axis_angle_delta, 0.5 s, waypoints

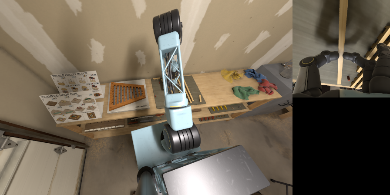R 595 -262 45, 2 -10 -100, 19 -98 10, 9, tips 0 -18 158, 30 110 168, 0 14 160, -30 110 168. Base. Head -16 57. Camera 7 184 931, 52 -15 -84, -27 -96 0

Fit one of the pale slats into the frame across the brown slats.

position: 0.4 6.2 6.3; rotation: -0.06 -0.01 1.00 9.2; gripper: 0.0; thumb: 0.0 0.3 -0.2; index: 0.0 -0.4 0.2; middle: 0.0 -0.4 -0.2; ring: 0.0 -0.4 0.2
